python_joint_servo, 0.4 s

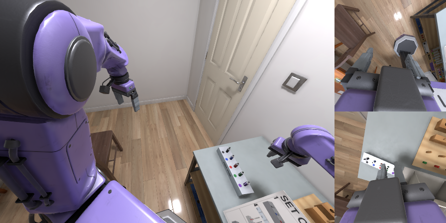R joints 75 53 111 105 -76 -115 105, 560 -252 275, 31 -10 -95, -33 -94 0, 23. L joints 170 -14 -38 113 42 -81 -21, 382 411 422, 0 0 -100, 0 -100 0, 94. Torso joints 796. Base. Camera 122 43 758, 63 37 -68, 51 -86 0
right.servo_j([1.310, 0.934, 1.940, 1.839, -1.323, -2.001, 1.829])
right.gripper.move(0.023)
left.servo_j([2.961, -0.240, -0.666, 1.972, 0.727, -1.413, -0.365])
left.gripper.move(0.094)
torso.move(0.796)
base.move(0.000, 0.000, 0.000)

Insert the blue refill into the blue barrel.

right.servo_j([1.206, 1.304, 1.955, 2.027, -1.360, -1.819, 1.706])
left.servo_j([2.961, -0.241, -0.667, 1.973, 0.726, -1.410, -0.367])
